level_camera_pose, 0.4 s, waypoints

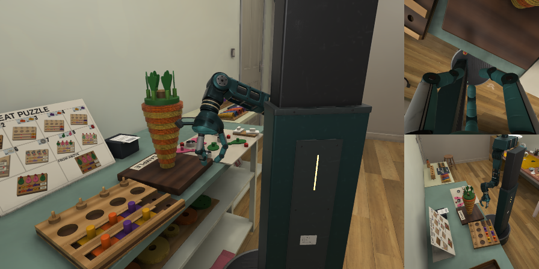R 11 325 759, -1 100 0, 52 1 85, 35, tips 0 -26 152, 22 13 152, -23 13 153. Base. Camera 1185, -1 30 95, 100 3 0
R503581440499600500552501585035t500500500i500500500m500500500 B500500500

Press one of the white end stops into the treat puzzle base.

R514582463500600500558500582035t500501500
